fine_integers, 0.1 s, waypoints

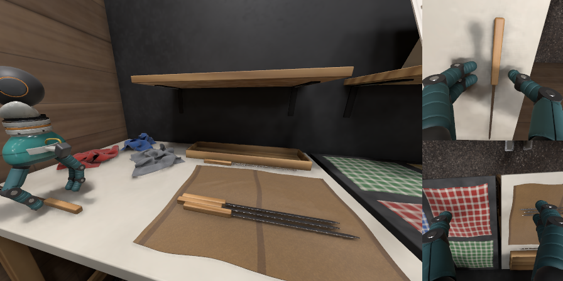R 354 -301 204, 0 0 -100, 1 100 0, 126, tips 0 -75 146, 12 74 147, -12 74 147. L 390 445 33, 1 1 -100, -100 4 -1, 48, tips 0 33 145, 12 -32 147, -12 -32 146. Base. Head 13 17. Camera 199 21 249, 93 22 -29, 23 -97 0
35442,-30081,20421,154,31377,-59,12610,0,-7489,14558,1152,7364,14674,-1151,7364,14674,38999,44452,3305,-21717,22557,-4,4843,0,3331,14521,1152,-3226,14660,-1151,-3217,14645,0,0,0,2307,2923

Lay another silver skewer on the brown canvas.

35429,-30073,20378,42,31413,14,12610,0,-7487,14560,1152,7360,14675,-1151,7360,14675,38999,44453,2805,-21721,22556,2,4019,0,2831,14521,1152,-2726,14660,-1152,-2717,14645,35,-12,0,2307,2923
